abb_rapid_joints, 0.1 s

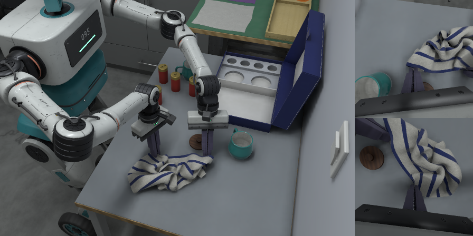R joints 91 30 -108 112 -100 76 107, 402 -111 14, 7 -5 -100, -40 -91 2, 3. L joints 82 2 -95 55 -88 62 -18, 579 -76 20, 12 -32 -94, -94 -34 0, 3. Torso joints 315. Base. Camera 717 -773 945, -23 65 -72, 95 32 -1
T_ROB_R: MoveAbsJ [91.4,29.9,-108.1,111.7,-99.7,76.0,107.3], vmax, fine, tool0;
T_ROB_R: g_MoveTo 3.2;
T_ROB_L: MoveAbsJ [81.5,2.0,-95.0,54.8,-87.7,61.8,-18.5], vmax, fine, tool0;
T_ROB_L: g_MoveTo 3.3;
Set_torso [314.5];
Set_base [0.0,0.0,0.0];

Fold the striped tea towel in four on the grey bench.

T_ROB_R: MoveAbsJ [93.6,31.5,-106.9,114.4,-98.4,77.5,105.7], vmax, fine, tool0;
T_ROB_R: g_MoveTo 5.0;
T_ROB_L: MoveAbsJ [84.4,3.5,-94.2,58.3,-87.0,64.4,-16.5], vmax, fine, tool0;
T_ROB_L: g_MoveTo 0.0;
Set_base [0.1,0.0,0.0];
